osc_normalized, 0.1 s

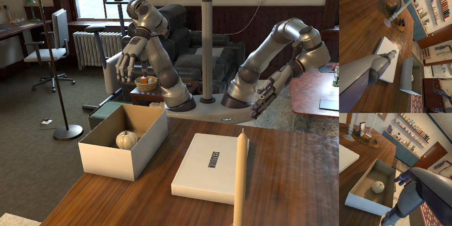R 445 -332 232, 11 -8 -99, 84 -52 14, 104, tips 16 -9 136, 28 112 138, 5 112 138, -17 112 134. L 586 65 230, -36 -92 -13, -79 24 56, 33, tips 61 -114 82, 33 -159 106, 5 -170 111, -22 -161 105. Camera 1652 -206 658, -90 0 -44, 2 100 -6

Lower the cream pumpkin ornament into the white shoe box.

done
